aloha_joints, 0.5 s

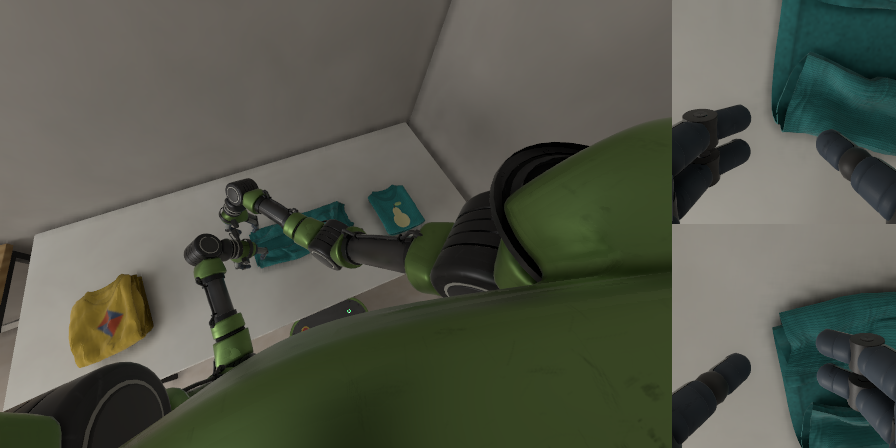R joints -33 32 57 34 -67 122, 558 163 71, -4 0 -100, -9 -100 0, 40, tips 0 -29 146, 12 28 146, -12 27 146. L joints 2 -7 109 41 -98 96, 423 163 71, 3 0 -100, 3 -100 1, 39, tips 0 28 145, 12 -28 147, -12 -28 147. Torso joints 677. Base. Camera 90 -22 881, 39 -17 -90, -39 -92 0
[0.039, -0.131, 1.908, 0.710, -1.704, 1.678, 0.31, 0.000, 0.028, 0.145, 0.012, -0.028, 0.147, -0.012, -0.028, 0.147, -0.579, 0.552, 1.003, 0.599, -1.166, 2.126, 0.31, 0.000, -0.029, 0.146, 0.012, 0.028, 0.146, -0.012, 0.027, 0.146, 0.677, 0.000, 0.000, 0.000]

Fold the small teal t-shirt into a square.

[0.041, -0.140, 1.855, 0.724, -1.651, 1.635, 0.32, 0.000, 0.029, 0.145, 0.012, -0.028, 0.147, -0.012, -0.028, 0.147, -0.589, 0.576, 0.911, 0.578, -1.145, 2.095, 0.32, 0.000, -0.029, 0.145, 0.012, 0.028, 0.146, -0.012, 0.028, 0.146, 0.677, 0.000, 0.000, 0.000]
